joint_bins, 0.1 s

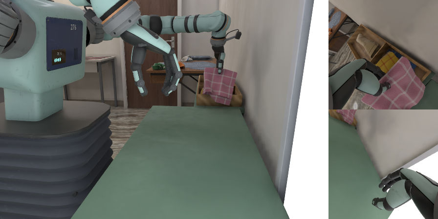R joints 68 100 -49 140 98 -66 62, 404 -237 202, 0 0 -100, 91 41 0, 26, tips 12 20 104, 18 59 105, 3 58 105. L joints 75 73 -60 79 116 -118 148, 558 417 138, -2 -36 -93, -5 -93 36, 0, tips 13 -35 103, 18 -47 105, 4 -47 104. Torso joints 223. Base. Camera 489 -668 297, -15 95 -29, 99 15 -1

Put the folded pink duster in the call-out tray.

128 128 128 128 128 128 128 83 128 128 128 128 128 128 128 128 128 127 129 129 127 127 129 125 0 128 128 128 128 128 128 128 128 128 128 128 128 128
